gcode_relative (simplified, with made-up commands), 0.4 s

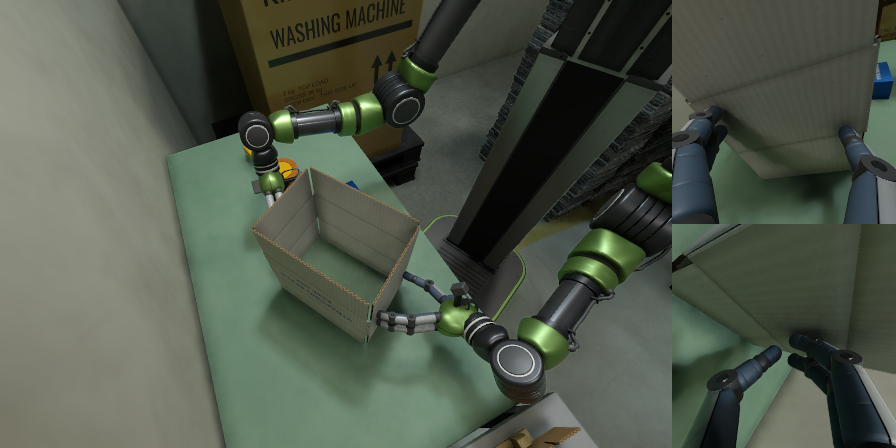R 619 -334 933, 43 75 -50, 26 43 87, 6, tips 0 -11 146, 12 14 148, -12 11 147. L 567 -28 936, 29 -93 -22, -90 -18 -39, 125, tips 0 71 146, 12 -73 146, -12 -71 147. Base. Camera 793 55 1553, -36 -41 -84, -69 72 -5

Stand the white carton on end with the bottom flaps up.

T1 G91 G1 X1.8 Y-12.5 Z-0.5 A0.0 B0.0 C0.0 S7.4
T1 M100 (index) 0.0 -8.3 -3.0
T2 G91 G1 X-2.2 Y11.9 Z-0.1 A0.0 B0.0 C0.0 S124.1
T2 M100 (thumb) 0.0 0.9 -0.1
T2 M100 (index) 0.0 -4.1 -1.4
